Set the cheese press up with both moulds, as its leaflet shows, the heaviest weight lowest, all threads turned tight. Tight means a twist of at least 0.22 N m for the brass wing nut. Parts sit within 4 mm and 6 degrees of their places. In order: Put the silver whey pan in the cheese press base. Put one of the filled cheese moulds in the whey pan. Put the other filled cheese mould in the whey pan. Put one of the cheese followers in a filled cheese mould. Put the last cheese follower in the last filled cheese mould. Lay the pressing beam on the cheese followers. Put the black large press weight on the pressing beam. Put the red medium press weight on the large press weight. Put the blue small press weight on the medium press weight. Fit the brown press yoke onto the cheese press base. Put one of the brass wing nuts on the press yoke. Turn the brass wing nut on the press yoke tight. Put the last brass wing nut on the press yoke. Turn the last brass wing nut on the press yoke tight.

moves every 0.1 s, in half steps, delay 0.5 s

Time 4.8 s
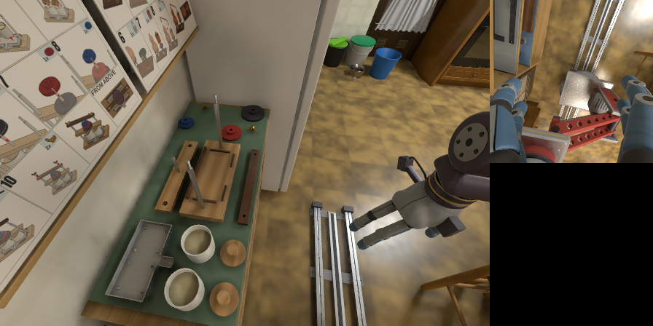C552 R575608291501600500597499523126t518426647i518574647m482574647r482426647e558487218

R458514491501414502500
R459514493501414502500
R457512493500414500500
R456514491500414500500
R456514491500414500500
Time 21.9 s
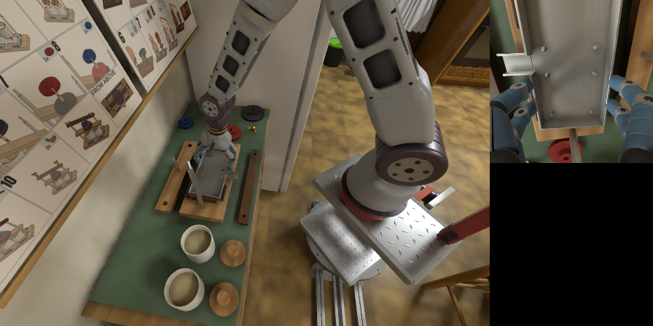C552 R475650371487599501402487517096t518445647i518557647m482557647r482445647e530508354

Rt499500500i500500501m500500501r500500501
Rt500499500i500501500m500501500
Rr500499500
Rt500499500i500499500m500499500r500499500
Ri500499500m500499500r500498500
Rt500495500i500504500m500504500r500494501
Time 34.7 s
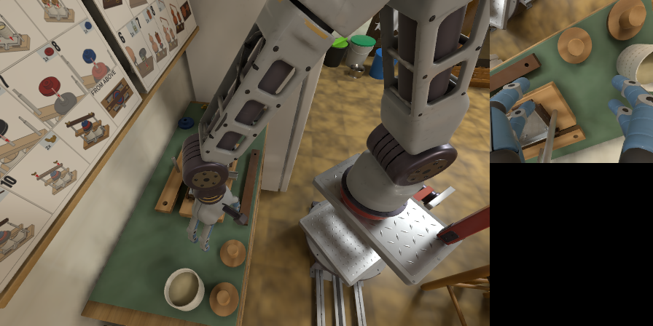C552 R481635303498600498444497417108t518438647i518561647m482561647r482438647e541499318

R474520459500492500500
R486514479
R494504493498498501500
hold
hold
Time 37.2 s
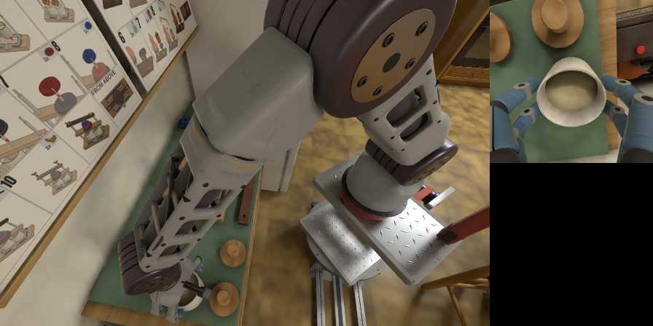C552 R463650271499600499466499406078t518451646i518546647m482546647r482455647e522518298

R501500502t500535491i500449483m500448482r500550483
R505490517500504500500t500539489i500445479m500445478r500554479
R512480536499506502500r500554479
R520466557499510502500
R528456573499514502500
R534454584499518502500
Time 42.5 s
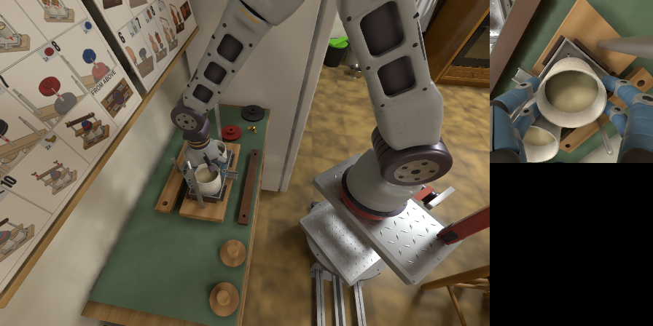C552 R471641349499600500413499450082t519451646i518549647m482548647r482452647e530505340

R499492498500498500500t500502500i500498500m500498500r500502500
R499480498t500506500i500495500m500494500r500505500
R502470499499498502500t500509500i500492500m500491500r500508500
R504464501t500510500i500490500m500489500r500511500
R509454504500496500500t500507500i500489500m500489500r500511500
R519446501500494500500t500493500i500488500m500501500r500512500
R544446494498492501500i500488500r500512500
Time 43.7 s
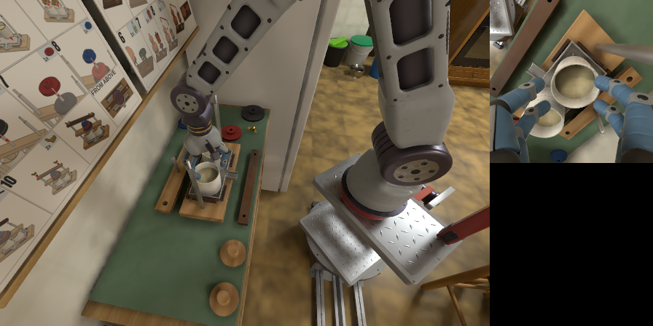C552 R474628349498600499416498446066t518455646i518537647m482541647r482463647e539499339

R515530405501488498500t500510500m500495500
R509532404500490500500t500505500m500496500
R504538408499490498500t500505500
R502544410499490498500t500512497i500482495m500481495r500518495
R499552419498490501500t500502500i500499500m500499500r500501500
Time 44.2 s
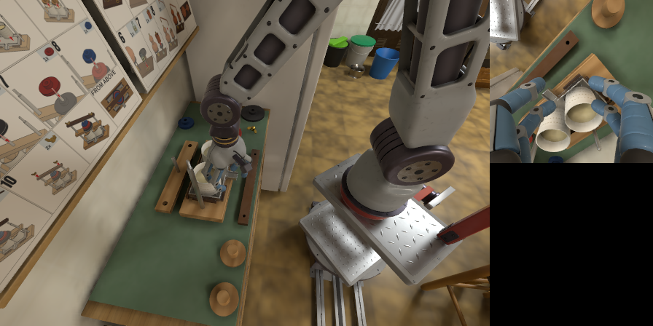C552 R490626333498600499422498438055t518460647i518531646m482535647r482469646e553492332

R498556432498490501500t500499500
R497550453500492500500i500509502r500491502
R500538469500494500500
R500520485
hold
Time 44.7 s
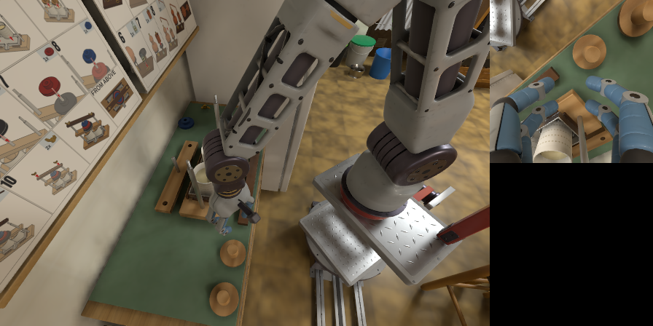C552 R492637307499600500428500430033t518474646i518522645m482523645r482478645e546495321

R500500500
hold
R499504498t500501500i500498500m500498500r500502500
R499518490500498500500t500505500i500495500m500495500r500505500
R499536482500494500500m500495500
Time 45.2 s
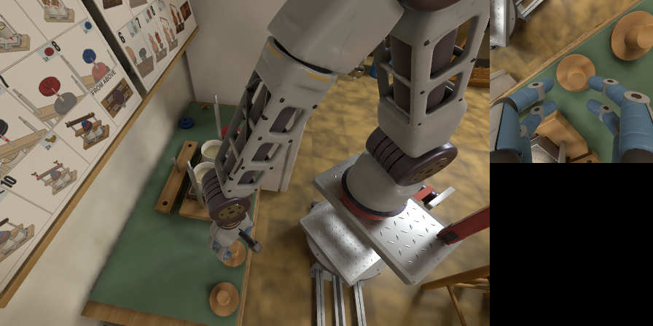C552 R492647298499600500432500426044t518470646i518530647m482529647r482470647e537502312

R500544484500494500500t500505500i500495500m500495500r500505500
R502542491500496500500t500505500i500495500m500495500r500505500
R501526498t500504500i500495500m500495500r500505500
Rt500504500i500495500m500495500r500505500
Rt500504500i500495500m500495500r500505500
Rt500504500i500495500m500495500r500505500
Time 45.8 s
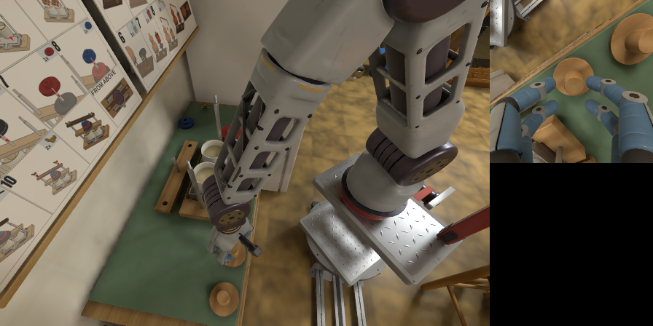C552 R492651296499600500434500425036t518474646i518526647m482526647r482474646e534504310

Rt500504500i500495500m500495500r500505500
Rt500504500i500495500m500495500r500505500
Rt500504500i500495500m500495500r500505500
Rt500504500i500495500m500495500r500505500
Rt501500500i500500499m500494500r500501500
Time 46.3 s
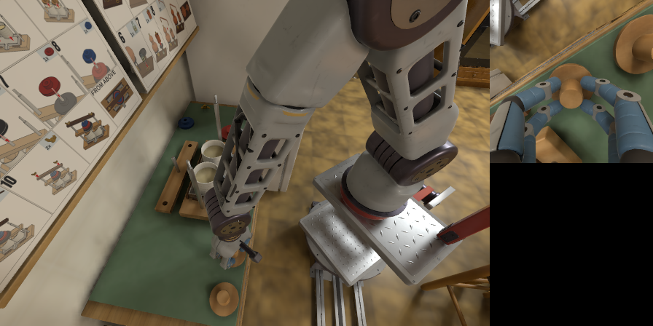C552 R492656295499600500435500424023t518480646i518519647m482519647r482481646e530508308

Rt500502499i500495498m500495498r500504498
Rt500506497i500489495m500490495r500510495
Rt500508497r500511495
hold
Ri500492497r500509497
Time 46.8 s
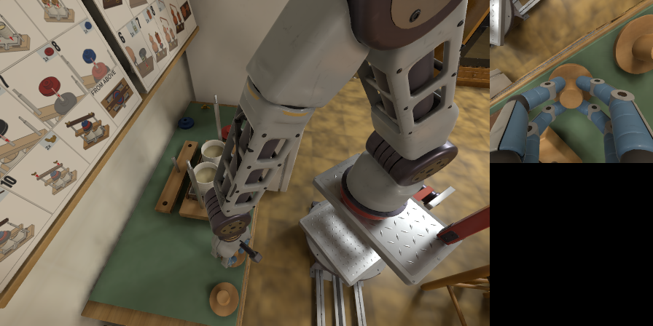C552 R492656295499600500435500424012t518486647i518514647m482513647r482487647e530508308

Ri500491497
hold
R501498502
R500484515
R500466531
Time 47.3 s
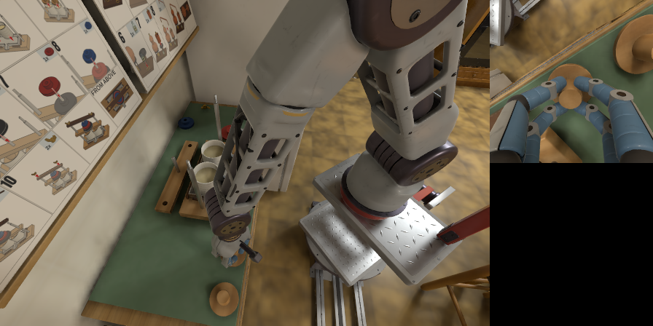C552 R492656295499600500435500424008t519487646i518511646m482509646r482489645e530508308

R497446551
R497432565
R496426576
R495428580t499507497i501489495m501492496r501509496
R492432583t499508497i501488495m501490496r501511496
R491436588t499509496i501486494m501489495r501512495
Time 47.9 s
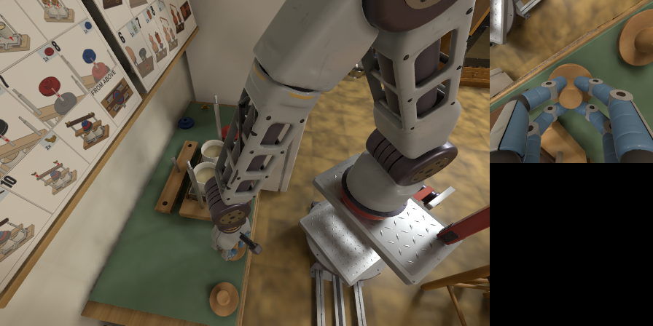C552 R492651299499600500435499424008t519487646i518511646m482509646r482489646e532505311

R486444591i501487495m501489495r501512495
R480454595i501487495m501489495r501512495
R476468600
R472478603
R468490604
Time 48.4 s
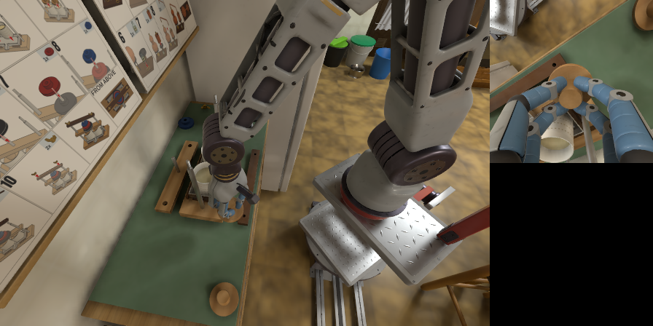C552 R490632321499600499435499424008t519487646i518511646m482509646r482490646e547495325

R468500602
R467510598
R467514590
R472514572
R481512551
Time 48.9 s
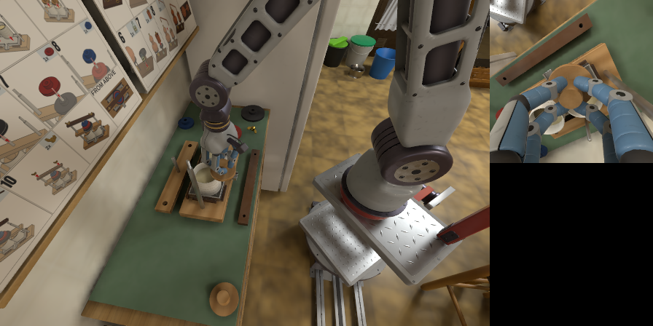C552 R484622348499600499435499424007t519488646i518511646m482509646r482490645e551493336

R491508527
hold
hold
Ri501487494m501489495r501511495
hold
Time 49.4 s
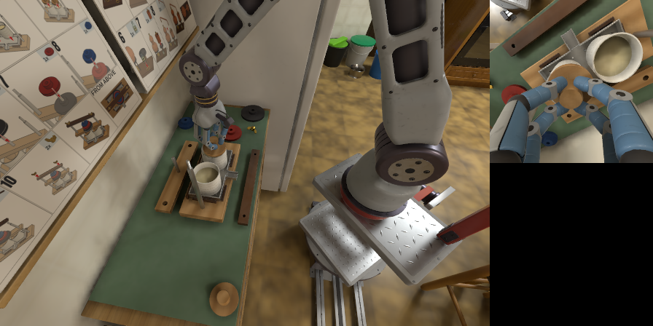C552 R476625371500600499435499424007t519488646i518511646m482509646r482490645e543498347

Ri501487494m501489495r501511495
R498502499499500498500m500488495r500512495
R496506499497500497500
R496510499
R500512500
R500514500
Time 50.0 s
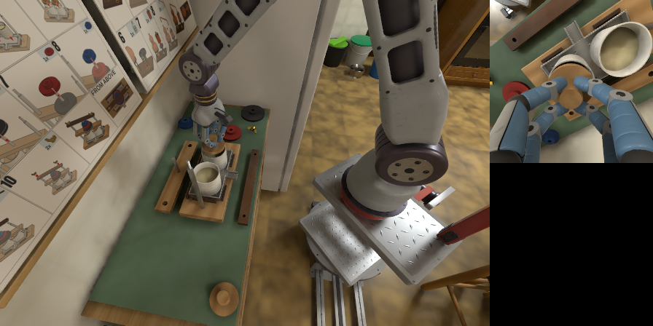C552 R475626373499600500435500424007t519488646i518511646m482509646r482490645e541500349

R500514500
R500516500
R500522500
R500524500
R500518500
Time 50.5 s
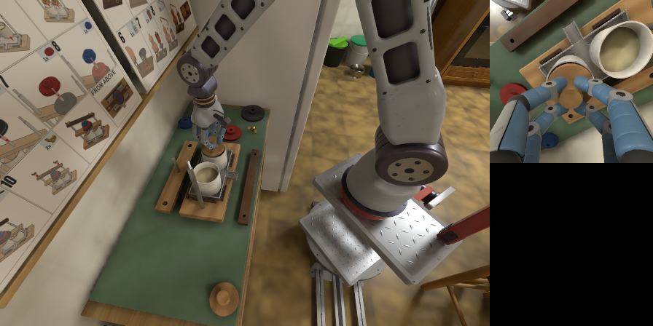C552 R475628373501600499435500424007t519488646i518511646m482509646r482490645e539501350

R500512500
R500508500
R500506500
R500502500
hold
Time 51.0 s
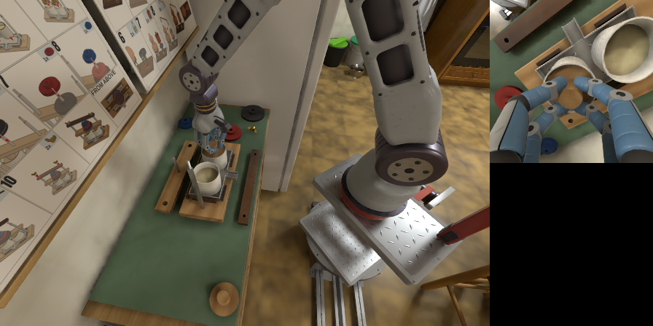C552 R475633373501600499435500424007t519488646i518511646m482509646r482490645e536503351

hold
Rt500508497
Rt500504498i500493497m500494497r500506497
Rt500497500i500503500m500505500r500496500
Rt499491501i500510501m500512501r500489501
Rt499491501i500511501m500513501r500489501
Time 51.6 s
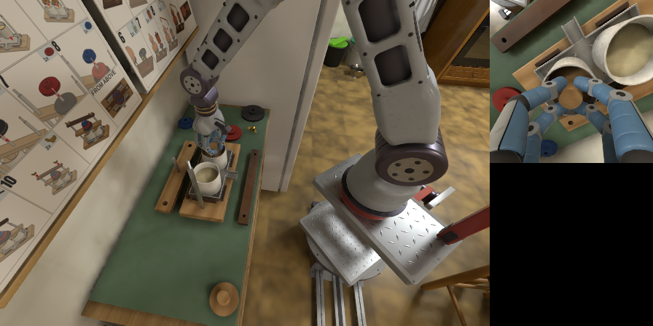C552 R475635373501600499435500424007t519488646i518511646m482509646r482490645e535504351

Rt499493501i500510501m500510501r500489501
Rt500498500i500504500m500504500r500496500
Rm500501500r500499500
Ri500499500r500501500
hold
hold
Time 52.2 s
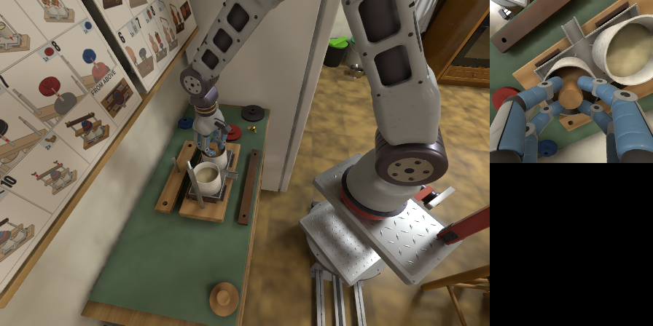C552 R475635373501600499435500424022t518480646i518518646m482518646r482482646e535504351

R512492492500494500500t500496500i500504500m500504500r500496500
R528484480500488500500t500492500i500507500m500507500r500493500
R540478466500482500500i500508500m500508500r500492500
R544476450500480500500i500505500m500505500r500495500
R542478428498478501500
R535484407498474501500
R524492398500472500500
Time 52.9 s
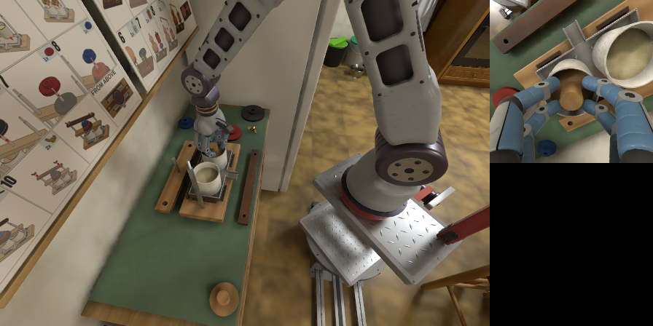C552 R476634372501600499437500422031t518476646i518523647m482523646r482476646e536503351

R516500394500474500500
R508508394498474501500
R506510395498474501500
R502512394498476501500
R500514394498476501500
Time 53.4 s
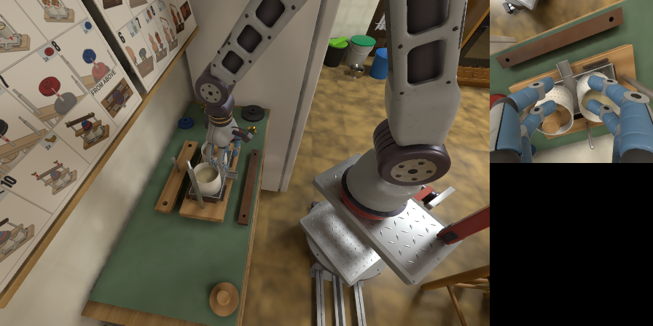C552 R487629353500600499455499411043t518470646i518530647m482530647r482470647e547495342

R498518395498474501500
R498520395498474501500
R496522395498476501500
R494524396498476501500
R492528396498474501500
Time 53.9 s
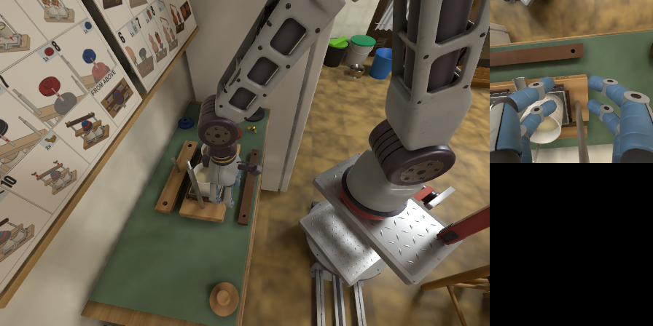C552 R489631324500600499478499402043t518470646i518530647m482530647r482470647e548494329

R495530398500474500500
R494534402500476500500
R494536410498476501500
R495534431498480501500
R497526453500486500500
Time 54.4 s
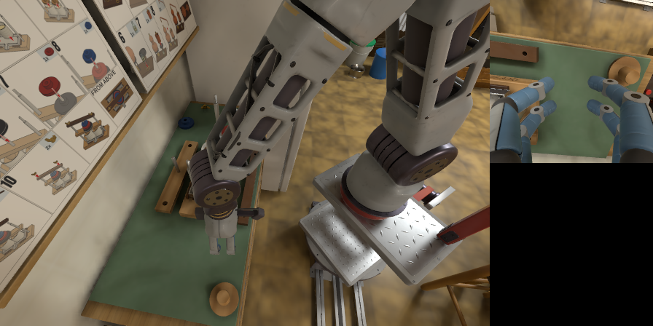C552 R488637296500600499502499400043t518470646i518530647m482530647r482470647e543498315

R497514476500492500500
R500504492
hold
hold
R501516487499496502500t500501500i500498500m500498500r500502500
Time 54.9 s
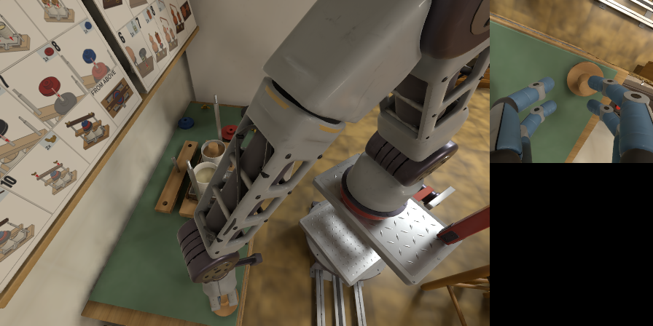C552 R487646273500600499523499403043t518470646i518530647m482530647r482470647e536506300

R501532475501490502500t500505500i500495500m500495500r500505500
R502544479502486499500i500495500
R501542489500488500500t500505500i500495500m500495500r500505500
R501528496t500505500i500495500m500495500r500505500
Ri500495500m500495500r500505500
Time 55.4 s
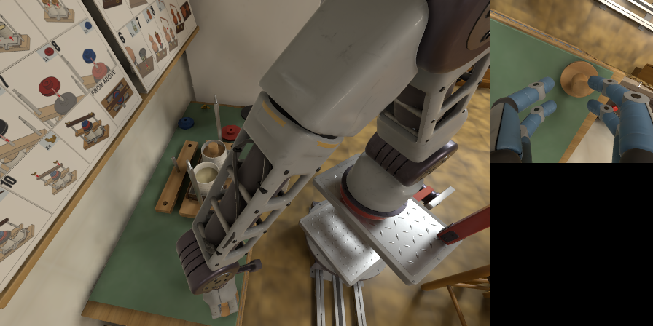C552 R487647270500600499525499403043t518470646i518530647m482530647r482470647e535507298

Rt500504500i500495500m500495500r500505500
Rt500504500i500495500m500495500r500505500
Rt500504500i500495500m500495500r500505500
Rt500504500i500495500m500495500r500505500
Rt500504500i500495500m500495500r500505500
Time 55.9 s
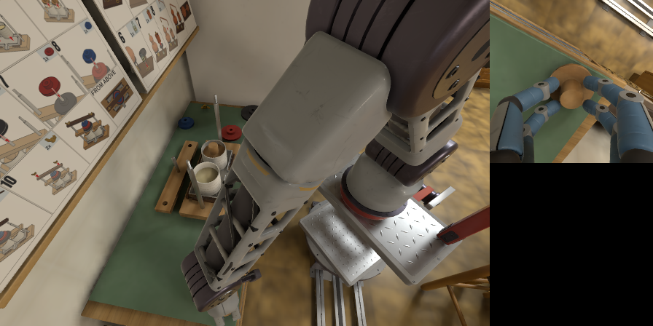C552 R487656266500600500533500406029t518478646i518523647m482523646r482477647e530513293

Rt500504500i500495500m500495500r500505500
Rt500504500i500495500m500495500r500505500
Rt500499500i500499500m500499500r500502500
Rt500503498i500494497m500495497r500505497
Rt500507497i500488495m500489495r500511495
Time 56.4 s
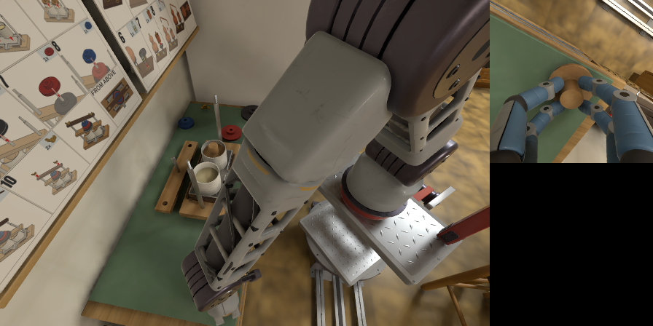C552 R487656266500600499533500406016t518484646i518516647m482516647r482484647e530513293

Rt500511496i500485493m500486494r500514494
Rt500509497r500514494
hold
hold
R503490518
R504478538
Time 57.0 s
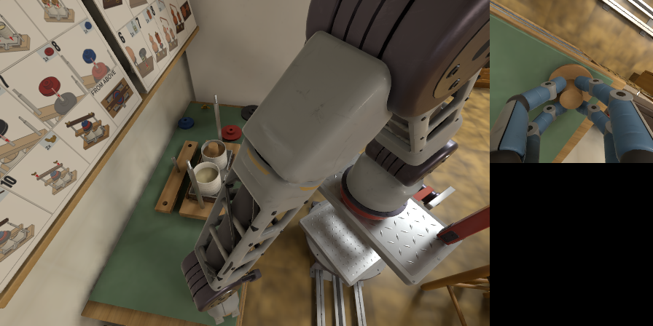C552 R487656266500600499533500406008t518487646i518511646m482511646r482488646e530513293

R506466561
R508458573499500502500
R508452583
R507452587501500502500
R506452590501500502500
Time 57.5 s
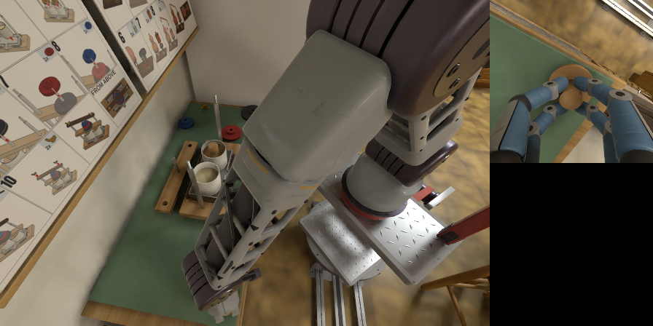C552 R488656268500600500533500406005t519489645i518510646m482510645r482489646e530512294

R504452590
R502454591501500502500
R502454591
R500456591
R494458591500500500500
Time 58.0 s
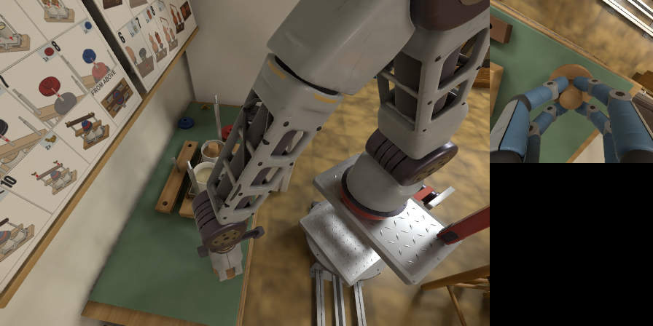C552 R489644288498600498533499406005t519489645i518510646m482510645r482489646e538502308

R490462592
R484466592
R471474591
R458484588
R447496577503500497500
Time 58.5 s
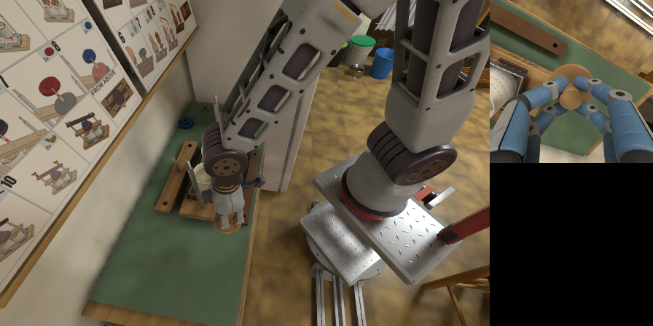C552 R490632313496600498533499406005t519489645i518510646m482510645r482489646e549494323

R441506564503500495500
R446512546503500497500
R460510530
R478506512502500499500
hold
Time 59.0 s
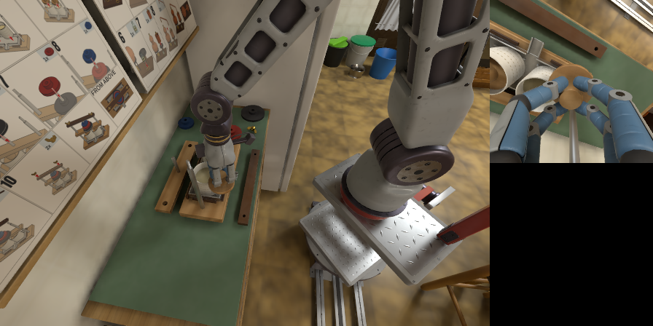C552 R483624337496600497533499406005t519489645i518510646m482510645r482489646e551493334

hold
hold
R498504499502500499500
R498508499504500499500
R498510499
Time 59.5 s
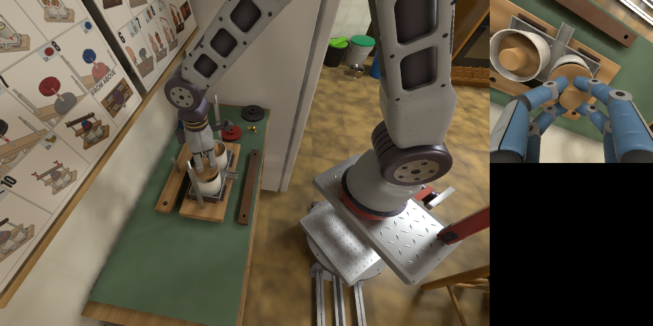C552 R471626348499600499533499406005t519489645i518510646m482510645r482489646e540499338

R500512500
R500514500
R500516500
R502520499
R502524499
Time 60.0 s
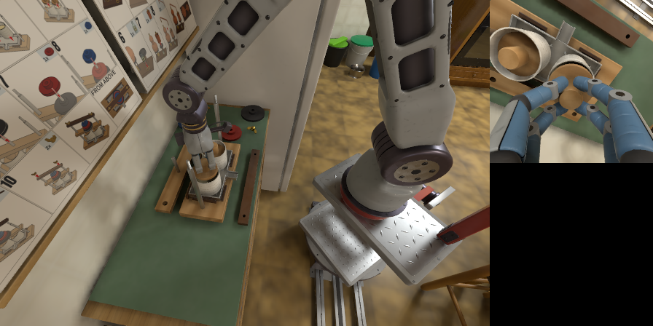C552 R471627348500600501534501406005t519489645i518510646m482510645r482489646e539499338

R500520500
R500516500
R500512500
R500508500
hold
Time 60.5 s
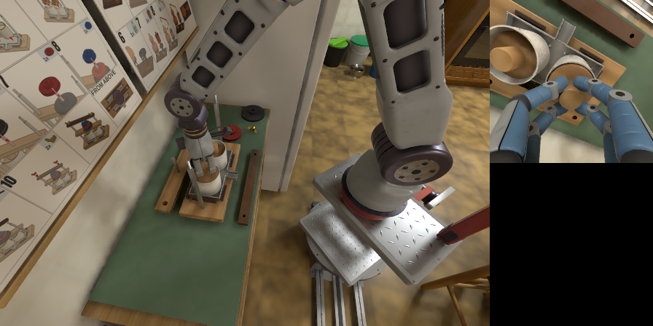C552 R471631348500600501534501406005t519489645i518510646m482510645r482489646e537501338

hold
Rt499505498i501491496m501492497r501510496
Rt500502499i500497499m500497499r500504499
Rt500499500i500501500m500501500r500499500
hold
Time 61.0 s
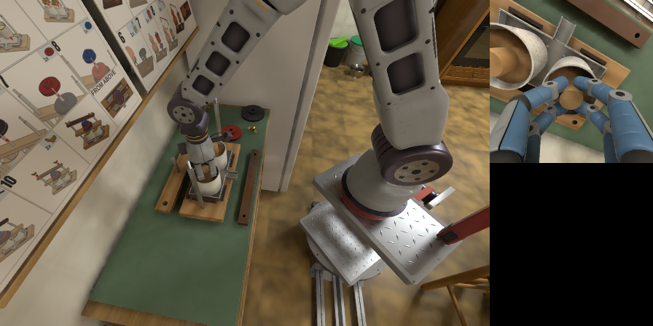C552 R471635348500600501533501406005t519489645i518510646m482510645r482489646e534502339

Rt500499500i500501500m500501500r500499500
Rt500499500r500499500
Rt500497500i500503500m500503500r500497500
Rt499492500i500508500m500509500r500492500
Rt499490500i500511500m500511500r500490500
Rt499493501i500508501m500509501
Rt500498501i500503501m500504501r500497501
Rm500500501
Ri500499500
Rr500501500
hold
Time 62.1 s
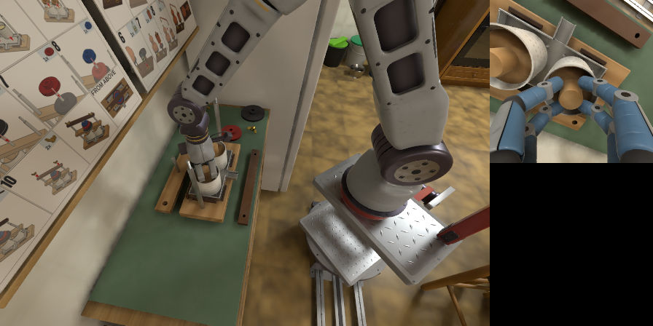C552 R471635348500600501533501406022t519480646i518519646m482518646r482481646e534502339

hold
R497482503499520504500t500497500i500503500m500503500r500497500
R491464507498544509500t500493500i500507500m500507500r500494500
R479460514497562511500t500490500i500510500m500510500r500490500
R464472520495572512500t500489500i500511500m500512500r500489500
R453488525493578512500t500491500i500510500m500510500r500490500
R443506528494578514500m500507500
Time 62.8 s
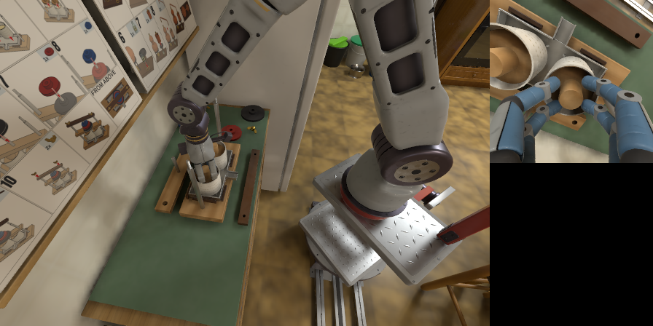C552 R471635348500600501532501405028t519478647i518522647m482521647r482478647e534502339

R440522529492580515500
R437532528489580513500
R439542527489580513500
R443552528489580511500
R454562529486580510500
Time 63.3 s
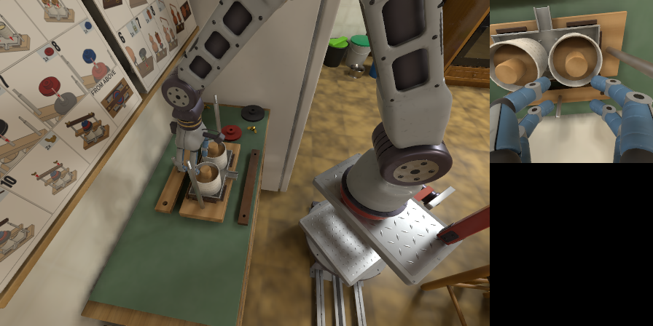C552 R462628353489599500470497405055t519464647i518535647m482535647r482465647e537500340

R462568529486578508500
R477560521488564503500
R487546514491546498500
R495526505496526499500
hold
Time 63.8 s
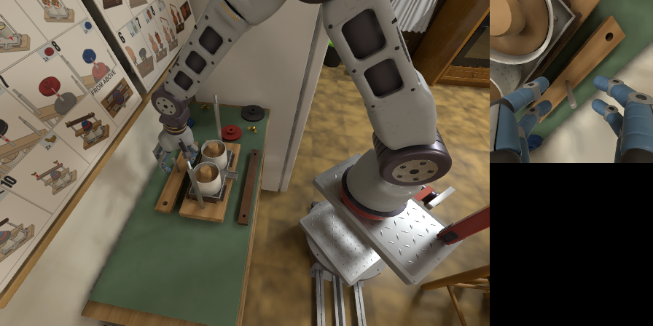C552 R445639361479598503414483452058t519463647i518537647m482537647r482463647e526509344

R502500499
hold
R500502500498502499500
R498512501495516497500
R499524502495528495500
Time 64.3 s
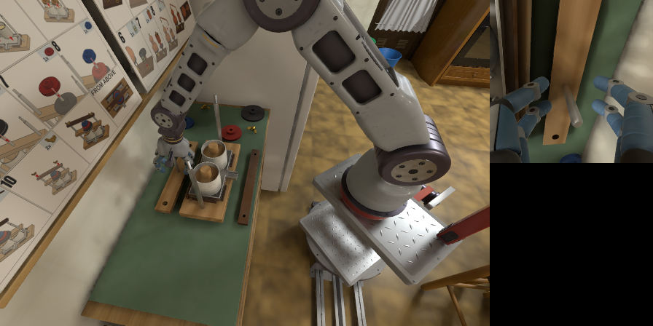C552 R441651365479598504402480496058t519463647i518537647m482537647r482463647e516520348

R502532506494528487500
R502534508493522481500
R502532506496512485500
R501528502498504492500
R500516500
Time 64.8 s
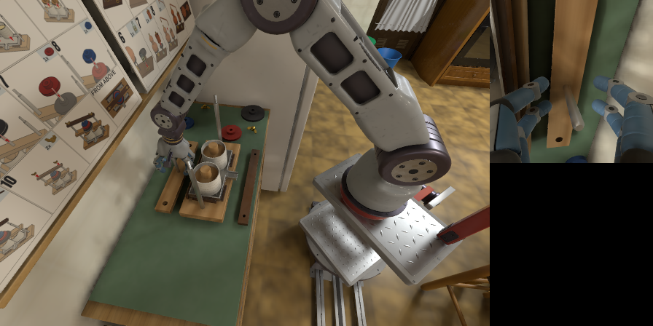C552 R441653365481598503402481504058t519463647i518537647m482537647r482463647e515520349

R500506500499500498500r500498500
hold
hold
Rt500502500i500498500m500498500r500502500
Rt500505500i500495500m500495500r500505500
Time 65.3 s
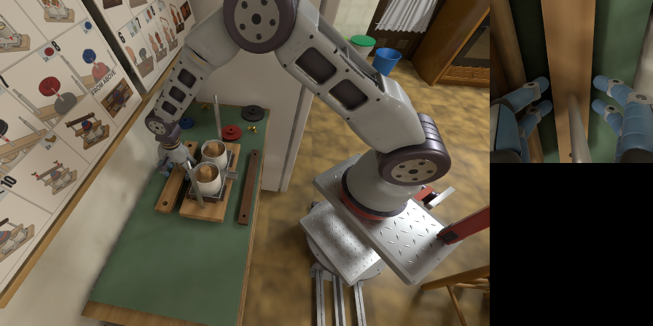C552 R441661366492600501402492517058t519463647i518537647m482537647r482464647e509528350

Rt500505500
Rt500505500i500495500m500495500r500505500
Rt500505500i500498500m500499500r500501500
Rt500507499i500489498m500489498r500511498
Rt500522493i500468489m500468489r500532489
Rt500534485i500452476m500452477r500548476
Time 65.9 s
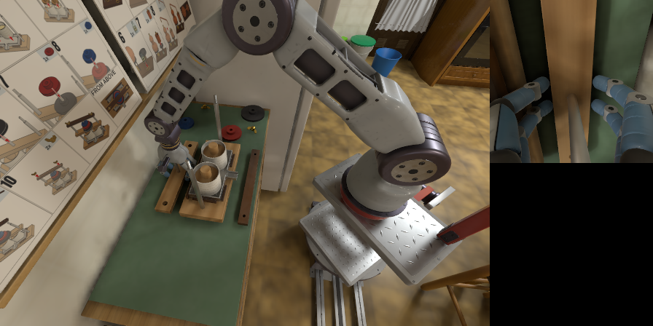C552 R441661366493600501402493517055t519465647i518536647m482536647r482466647e508529351

Rt500537483i500449473m500449473r500551472
hold
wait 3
R500496500
hold
hold
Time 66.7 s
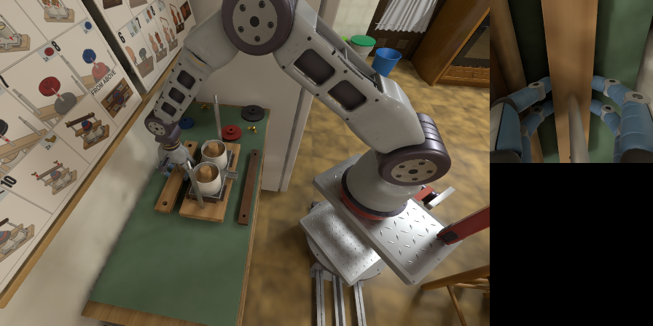C552 R441661366493600501402493517045t519471646i518531646m482531646r482470646e508529351

hold
R502480499503500510500
R504460499503500518500
R506434498503500520500
R508418500504500515500
R516404498503500512500
R522402496502500506500
R528402494
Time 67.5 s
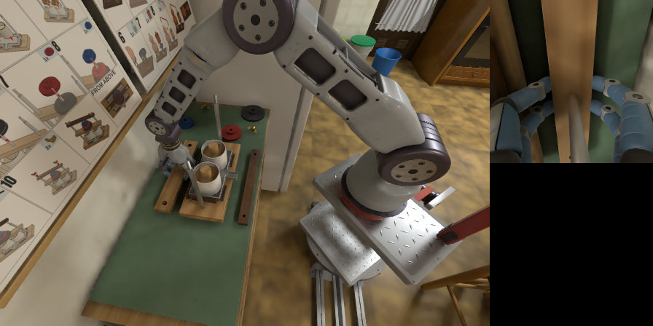C552 R441660366490600502402490517045t519471646i518531646m482531646r482470646e509528350

R529404494
R534404495499500496500
R536404494498500494500
R536404494498500492500
R535406492498500492500
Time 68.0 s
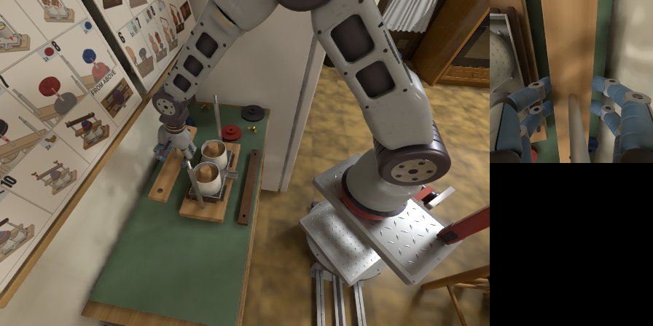C552 R444638365477597505404477517045t519471646i518531646m482531646r482470646e524511347

R540406493497500490500
R543410492497500488500
R551428490497500488500
R561450487499500488500
R557478488499500488500
